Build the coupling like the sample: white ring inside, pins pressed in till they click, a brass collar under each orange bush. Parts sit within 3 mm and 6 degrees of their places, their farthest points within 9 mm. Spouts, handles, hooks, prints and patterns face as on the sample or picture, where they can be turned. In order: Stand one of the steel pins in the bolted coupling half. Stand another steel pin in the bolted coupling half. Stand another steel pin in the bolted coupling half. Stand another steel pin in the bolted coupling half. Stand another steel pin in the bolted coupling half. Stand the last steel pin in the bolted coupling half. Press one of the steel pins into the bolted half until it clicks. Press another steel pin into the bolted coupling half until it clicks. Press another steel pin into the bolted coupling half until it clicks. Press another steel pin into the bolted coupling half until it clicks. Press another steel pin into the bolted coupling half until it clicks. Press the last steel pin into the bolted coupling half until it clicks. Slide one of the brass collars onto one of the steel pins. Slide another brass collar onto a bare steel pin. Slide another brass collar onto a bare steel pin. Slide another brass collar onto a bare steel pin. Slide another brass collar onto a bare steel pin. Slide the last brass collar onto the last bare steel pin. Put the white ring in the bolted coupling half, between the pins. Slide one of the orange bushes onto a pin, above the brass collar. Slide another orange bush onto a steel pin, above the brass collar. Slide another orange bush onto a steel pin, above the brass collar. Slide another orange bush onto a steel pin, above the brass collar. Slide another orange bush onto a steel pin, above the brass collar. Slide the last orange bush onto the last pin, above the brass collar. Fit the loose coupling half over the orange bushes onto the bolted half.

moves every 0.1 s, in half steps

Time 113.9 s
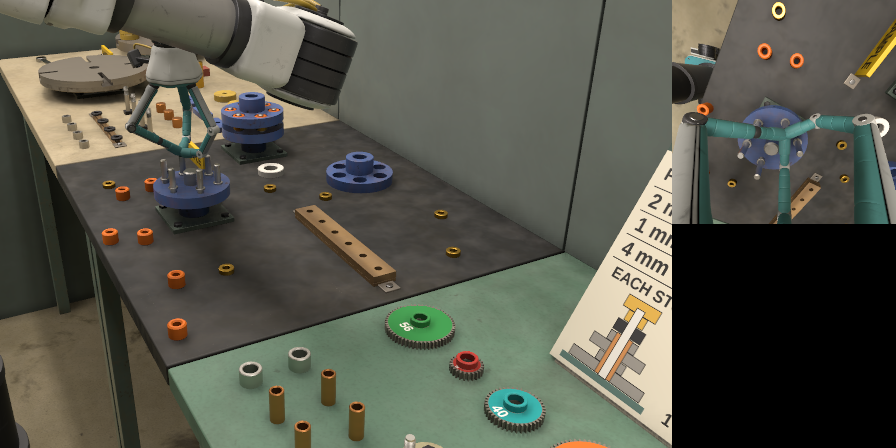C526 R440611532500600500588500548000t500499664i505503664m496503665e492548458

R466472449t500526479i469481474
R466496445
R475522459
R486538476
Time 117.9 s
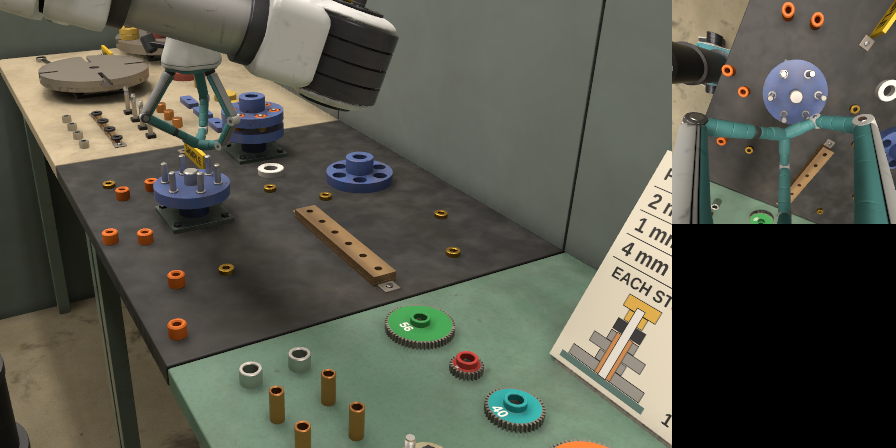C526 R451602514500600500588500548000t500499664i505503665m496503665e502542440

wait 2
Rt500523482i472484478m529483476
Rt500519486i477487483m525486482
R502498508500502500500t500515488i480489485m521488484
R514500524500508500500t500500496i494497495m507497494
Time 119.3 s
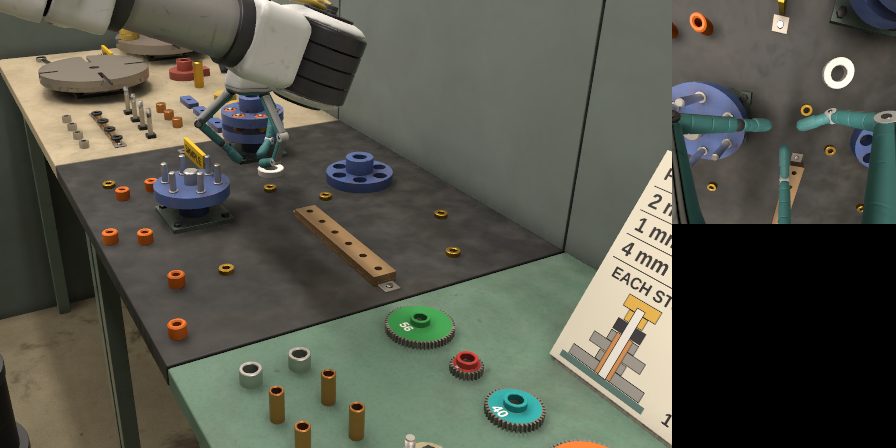C526 R470619544499600498599501514036t500476668i521513668m479513668e494547456

R532558550504518497500
R514536524
R504516509t500501500i500499499m500499499
hold
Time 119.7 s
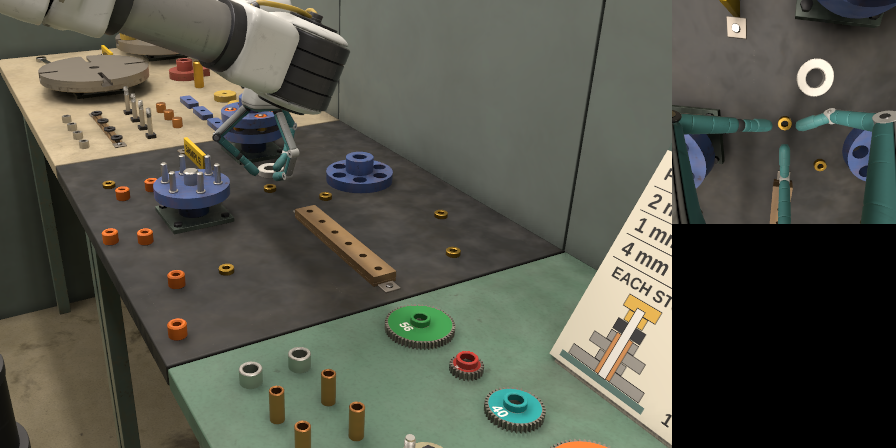C526 R475627550499600499600501507034t500476667i520512668m480512668e490550460

Rm500499500
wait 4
R498496499
hold
hold
R497514501e498500504
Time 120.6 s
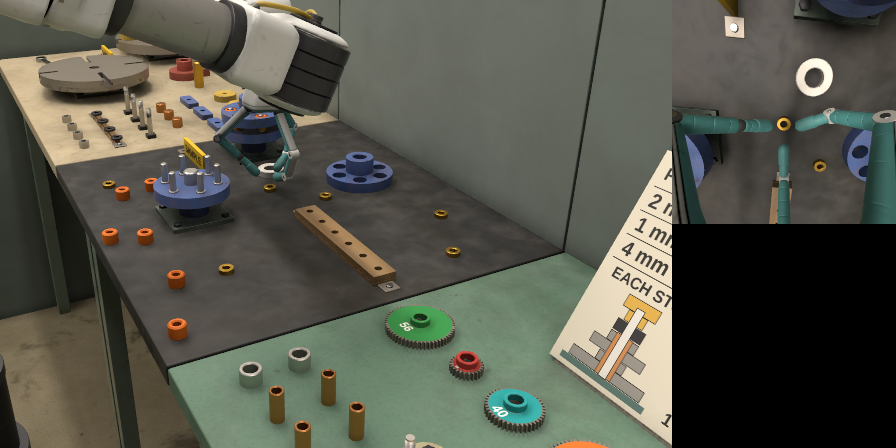C526 R475627550500600500600500507033t500477667i520512667m480512668e490550459

R497530501
R497544501
R497544501
R497532501
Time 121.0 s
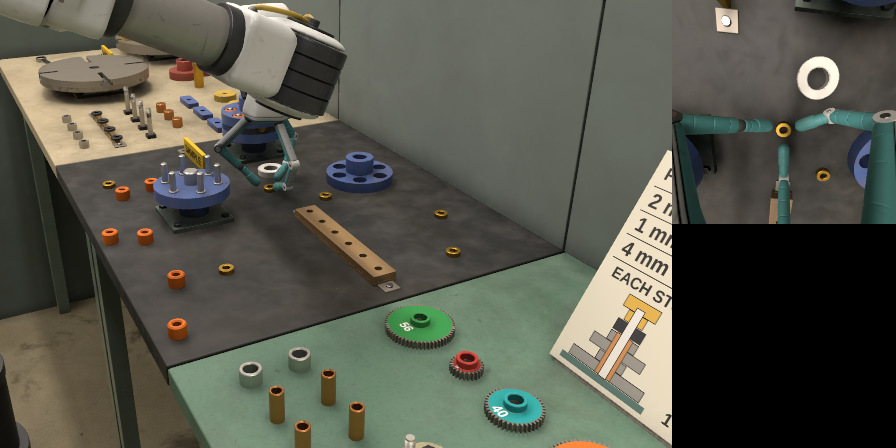C526 R475633550500600500600500507033t500477667i520512667m480511668e489552460

hold
hold
Rt500502501i498499500m503499500
Rt500507501i493496500m507496500
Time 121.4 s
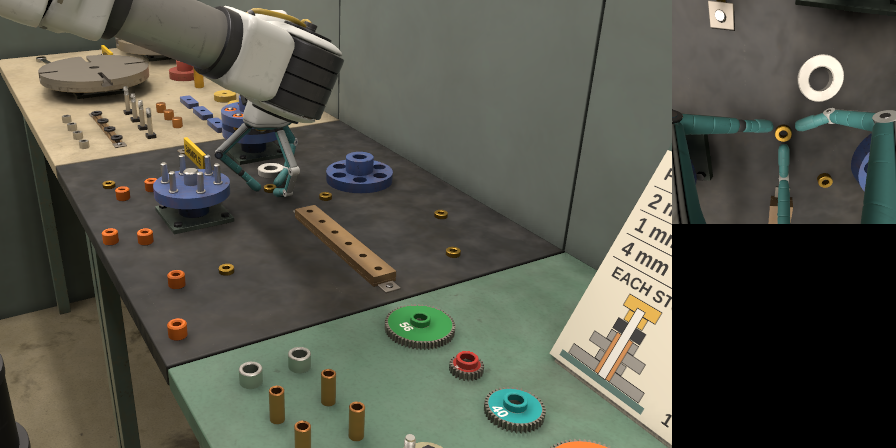C526 R475634550500600500600500507032t500478667i520512667m480511667e489553460

Rt500500501i499499500m501499500
Rt500503499i496497498m504498498
Rt500504499i495497498m505497498
hold
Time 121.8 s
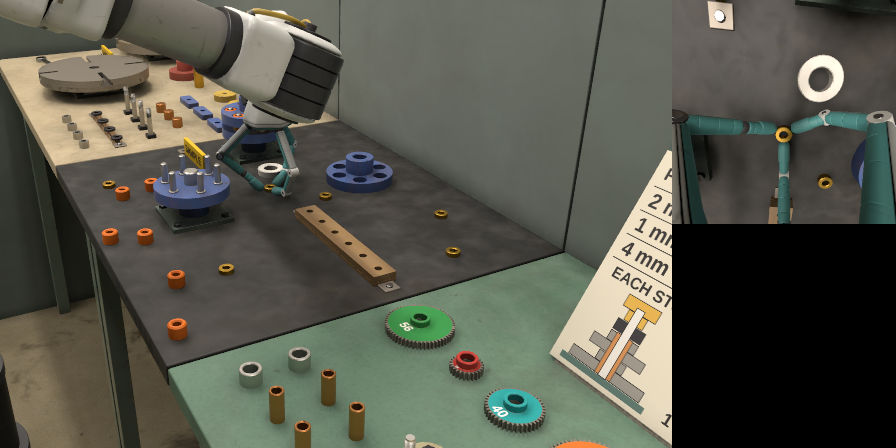C526 R475635550500600500600500507022t500483666i515509666m485509666e489553460

hold
hold
R496476498m504498498
R495450493498498499500
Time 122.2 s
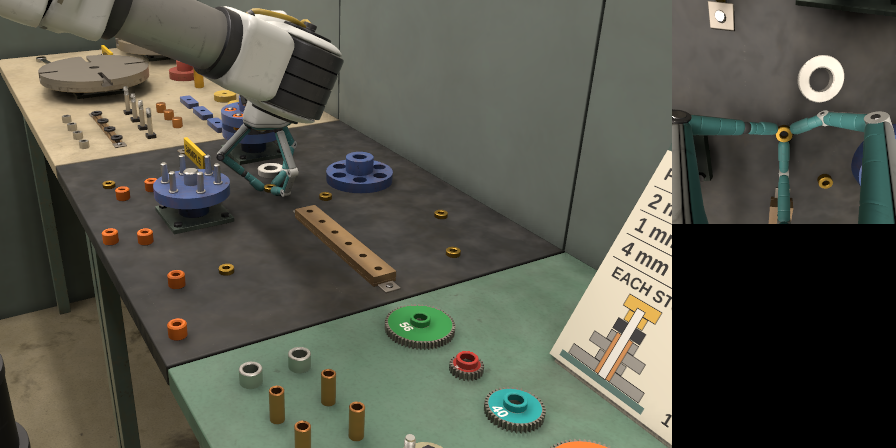C526 R475634550500600500600500507018t500484666i514508666m487508666e489553460

R482418474500488500500
R464402449500478500500e540462465
R445398422500464500500
R430404402500454500500
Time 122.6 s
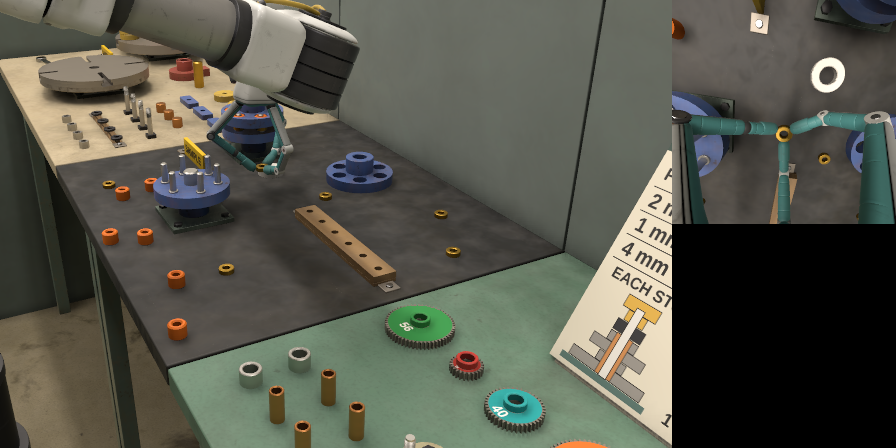C526 R472623546500600500599500513018t500484666i514508667m487508666e494548455

R422412389497448501500
R424420390497450501500
R435452410497458501500
R453484436497470501500
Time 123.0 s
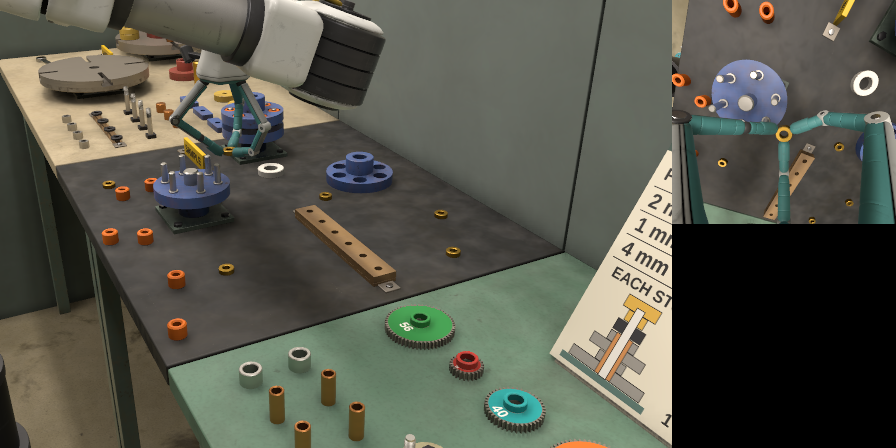C526 R460609528500600501591499541018t500484666i514508667m487508666e500544445

R472506464
hold
hold
hold
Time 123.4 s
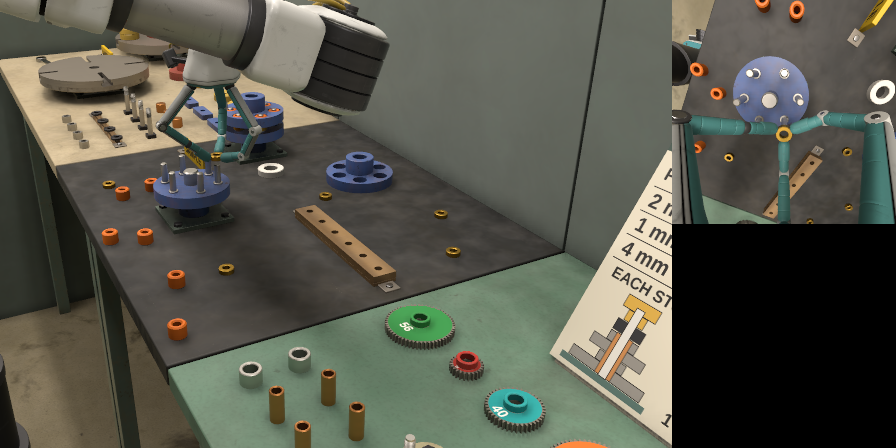C526 R457610523500600499588500548018t500484666i514508667m487508666e500545443

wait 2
R496504503
R496508503t500503498i497498498m503499499
R496514503
R497514501
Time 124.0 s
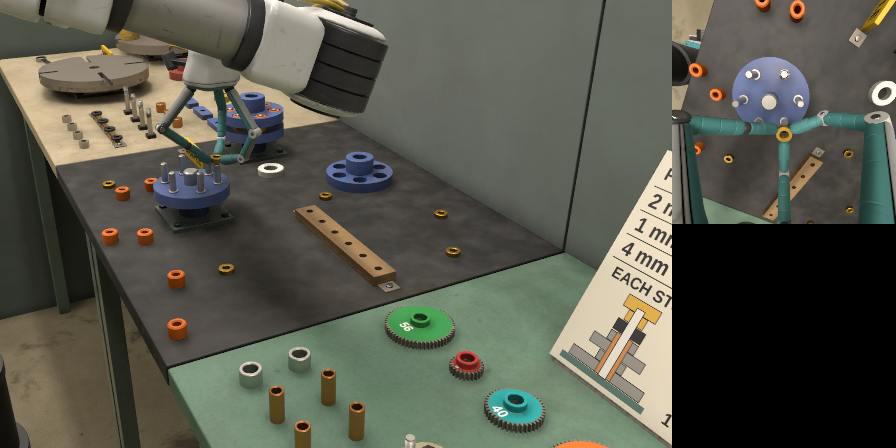C526 R457611523500600499588501548018t500485666i514508666m487508667e500546444

R497516501e501502494
R497518501
R498524499
R498528499
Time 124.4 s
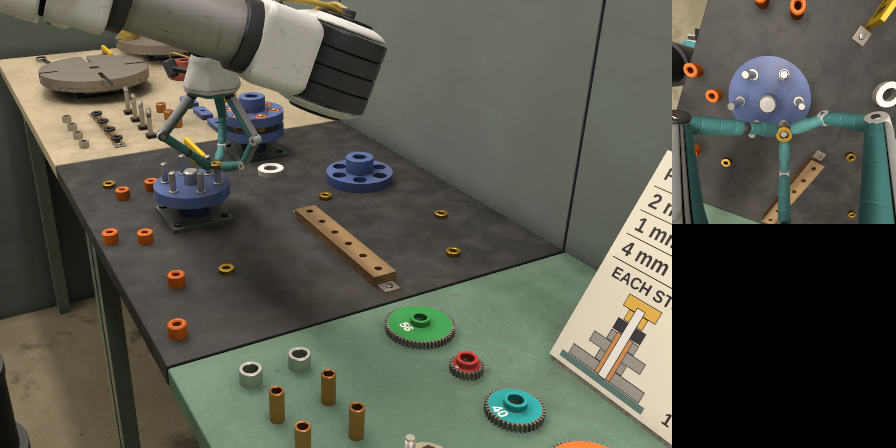C526 R457613523500600499588501548018t500485666i514508666m487508667e500546443

R497532501
R497530501
R496522500
hold
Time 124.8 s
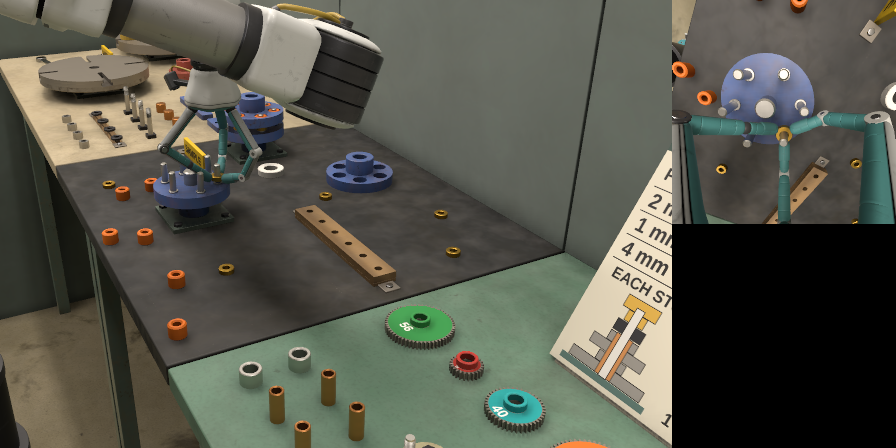C526 R457619523500600499588501548018t500485666i513508666m487508667e499549443

hold
hold
hold
Rt500501499i499499499m502499499
Rt500499500i499500500m501500500
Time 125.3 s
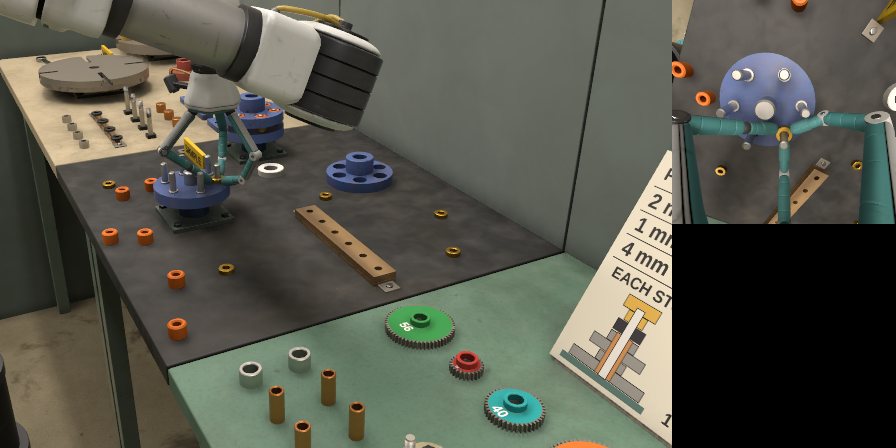C526 R456619523500600499588501548018t500485666i514508666m487508667e499549443

Ri501500500m499500500
Rt500498500i501501500m498501500
Rt500498500i502501500m498501500
Rt500498500i502501500m498501500
Ri502501500m498501500
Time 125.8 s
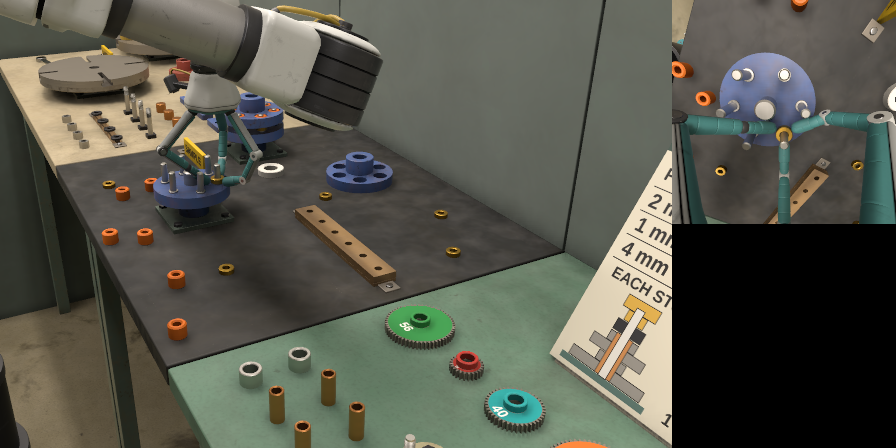C526 R456620523500600499588501548024t500482666i516509666m484510667e499549443

Rt500498501i502501501m498501500
R497486501t500496501i503502501m497502500
R497464501
R495434502500496500500t500498501
R488408505500494500500
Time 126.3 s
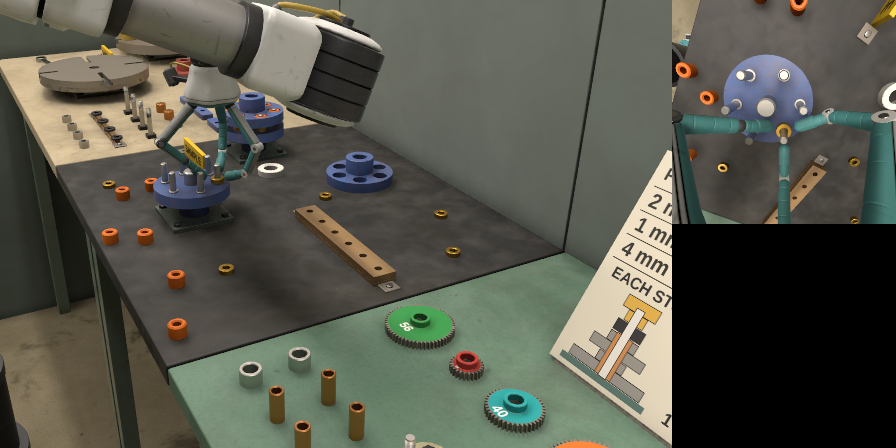C526 R456616523500600499588501548032t500478667i519511667m481512667e499547443

R468404517500482500500
R438420534500466500500e492456564
R409458550500450500500e473474586
R388502559500438500500
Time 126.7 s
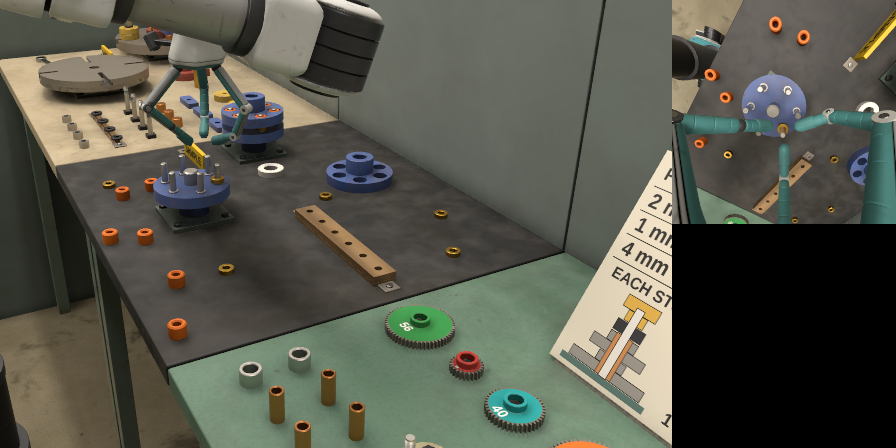C526 R449603528500600500580500560032t500477668i519511667m481512667e498541452

R378538565500432500500
R375560566500430500500
R374570568501430498500
R374574568502430501500
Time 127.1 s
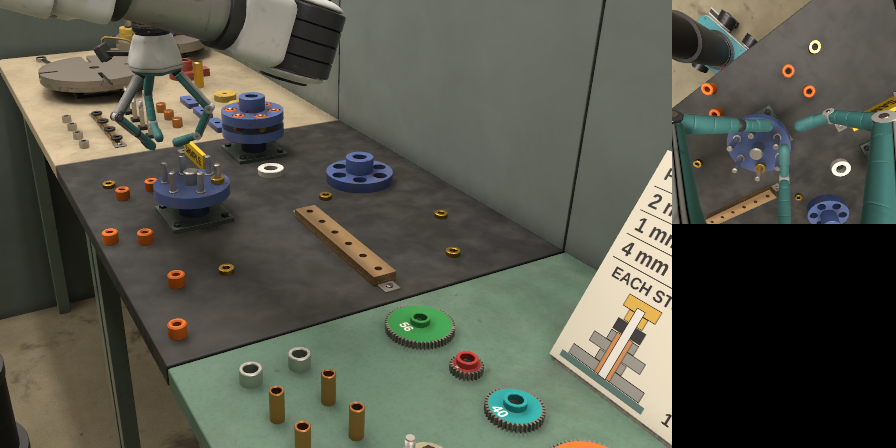C526 R433609537500600499556501583032t500477668i519511667m481512667e488544468

R375574566503430499500
R378572565502432501500
R389566558503438499500e415512572
R410554548502450501500
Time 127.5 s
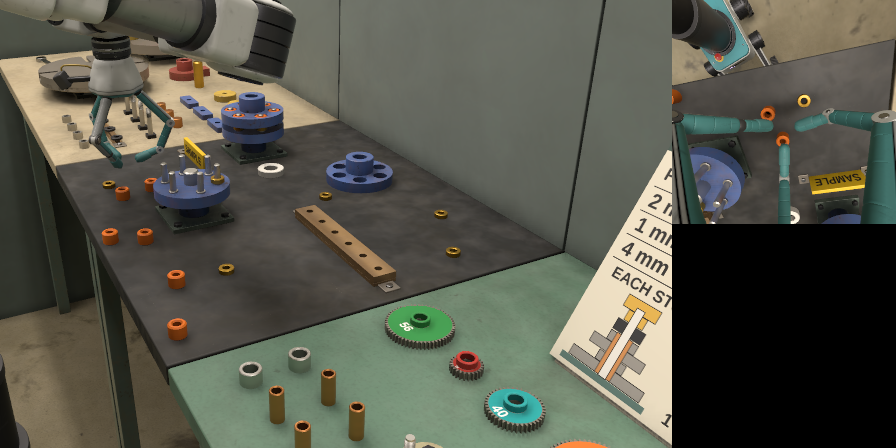C526 R412622548500600499518501598032t500477668i519511667m481512667e473548481

R436536533502466501500
R465518517502482501500
hold
R495500502
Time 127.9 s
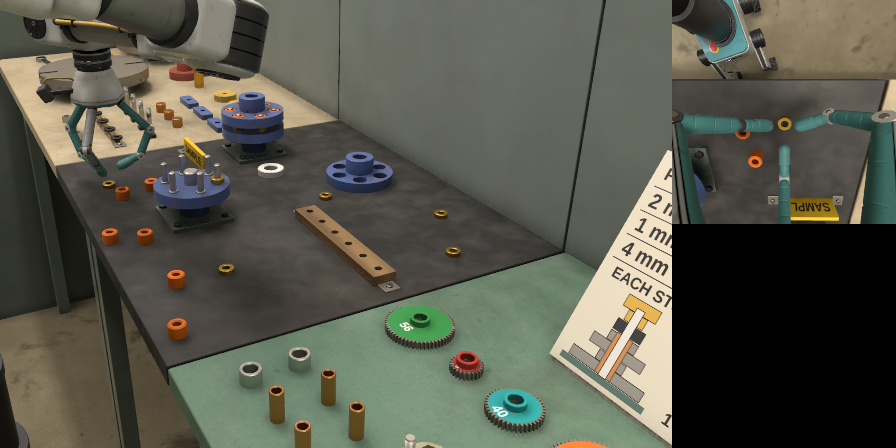C526 R404627552500600500503500600032t500477668i519511667m481512667e467548486

hold
hold
R497516501
R497532501
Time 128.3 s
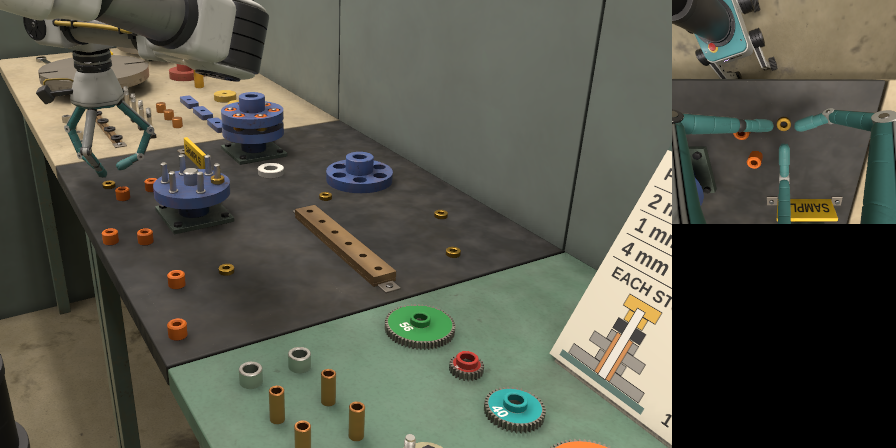C526 R404627553500600500503500600032t500477668i519511667m481512667e467549486

R497546501
R498544499
R498532499
hold
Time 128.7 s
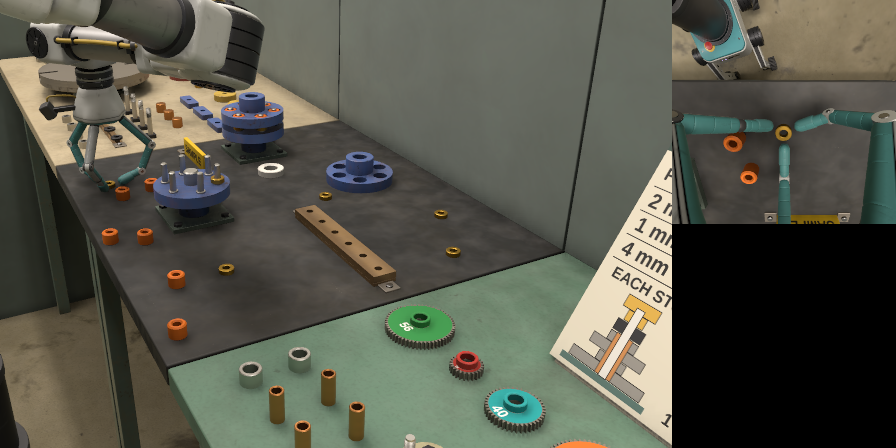C526 R404634553500600500503500600032t500478667i519511667m481512667e465552485

hold
Rt500502500i498499500m502498500
Rt500508500i493496500m507496500
Rt500501500i499499500m501499500
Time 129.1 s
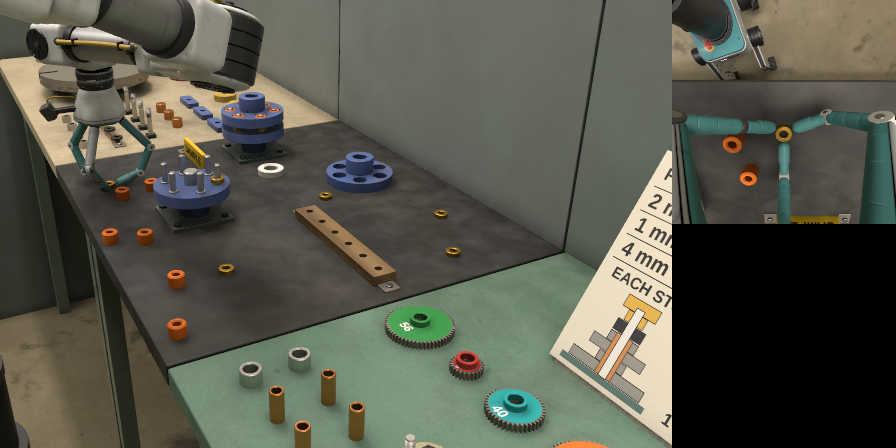C526 R404635553500600500503500600022t500483666i515509667m485509667e465552485

Rt500503499i496497498m504498498
Rt500503499i495497498m505497498
hold
Rm503498499
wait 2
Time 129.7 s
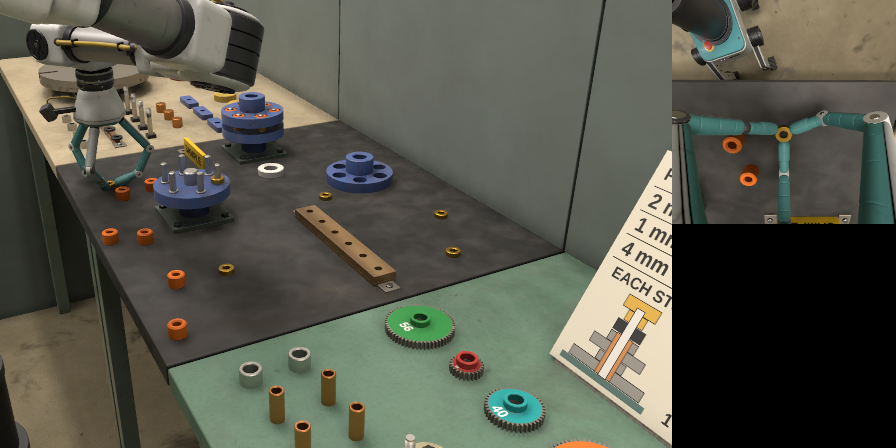C526 R404635553500600500503500600018t500484666i513507666m487508666e465552485

R500480500
R506458497
R533434486
R563422473
